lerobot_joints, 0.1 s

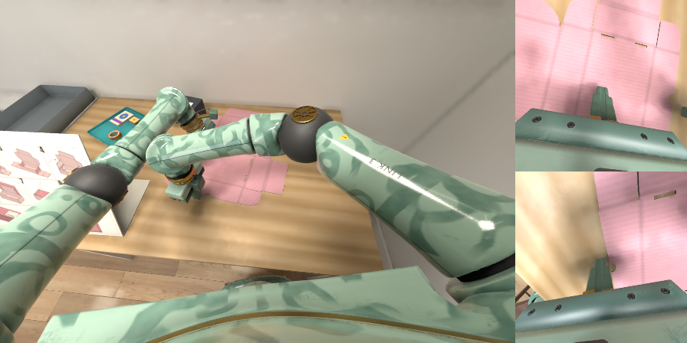R joints 89 -19 -107 62 112 -88 40, 425 157 29, 0 0 -100, 93 -36 0, 0. L joints 67 11 -46 50 106 -110 -51, 593 91 38, -17 -44 -88, -93 36 0, 0. Torso joints 267. Base. Head -6 57. Camera 166 -8 529, 55 -6 -83, -11 -99 0
{"right_j1.pos": 89.3, "right_j2.pos": -19.2, "right_j3.pos": -106.8, "right_j4.pos": 62.2, "right_j5.pos": 112.1, "right_j6.pos": -87.7, "right_j7.pos": 40.1, "right_grip.pos": 0, "left_j1.pos": 67.4, "left_j2.pos": 11.4, "left_j3.pos": -46.1, "left_j4.pos": 49.9, "left_j5.pos": 106.2, "left_j6.pos": -109.9, "left_j7.pos": -50.8, "left_grip.pos": 0, "t1.pos": 266.8, "forward.pos": 0.0, "left.pos": 0.0, "turn_left.pos": 0.0, "pan.pos": -6.5, "tilt.pos": 56.5}

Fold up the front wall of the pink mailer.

{"right_j1.pos": 87.4, "right_j2.pos": -19.2, "right_j3.pos": -107.4, "right_j4.pos": 60.9, "right_j5.pos": 110.0, "right_j6.pos": -86.0, "right_j7.pos": 38.8, "right_grip.pos": 0, "left_j1.pos": 66.7, "left_j2.pos": 10.6, "left_j3.pos": -45.9, "left_j4.pos": 47.6, "left_j5.pos": 104.3, "left_j6.pos": -107.8, "left_j7.pos": -53.6, "left_grip.pos": 0, "t1.pos": 266.8, "forward.pos": 0.0, "left.pos": 0.0, "turn_left.pos": 0.0, "pan.pos": -6.5, "tilt.pos": 56.5}
